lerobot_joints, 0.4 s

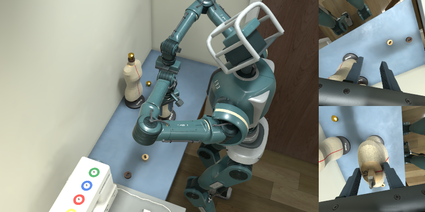R joints 112 34 -109 117 101 -75 -11, 388 -101 303, 5 0 -100, -100 0 -5, 49. L joints 114 37 -104 128 -74 79 -134, 322 105 324, 0 0 -100, 66 75 0, 38. Torso joints 426. Base. Camera 14 1032 1567, 21 -59 -78, -94 -34 0
{"right_j1.pos": 112.4, "right_j2.pos": 33.7, "right_j3.pos": -109.3, "right_j4.pos": 117.2, "right_j5.pos": 100.9, "right_j6.pos": -75.3, "right_j7.pos": -10.5, "right_grip.pos": 45, "left_j1.pos": 114.5, "left_j2.pos": 36.9, "left_j3.pos": -104.2, "left_j4.pos": 128.2, "left_j5.pos": -74.2, "left_j6.pos": 78.9, "left_j7.pos": -134.3, "left_grip.pos": 35, "t1.pos": 426.1, "forward.pos": 0.0, "left.pos": 0.0, "turn_left.pos": 0.0}

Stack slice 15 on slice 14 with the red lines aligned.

{"right_j1.pos": 112.2, "right_j2.pos": 33.7, "right_j3.pos": -109.5, "right_j4.pos": 117.4, "right_j5.pos": 100.4, "right_j6.pos": -75.0, "right_j7.pos": -10.3, "right_grip.pos": 60, "left_j1.pos": 114.5, "left_j2.pos": 36.9, "left_j3.pos": -104.2, "left_j4.pos": 128.2, "left_j5.pos": -74.1, "left_j6.pos": 78.9, "left_j7.pos": -134.3, "left_grip.pos": 35, "t1.pos": 426.1, "forward.pos": 0.0, "left.pos": 0.1, "turn_left.pos": 0.0}
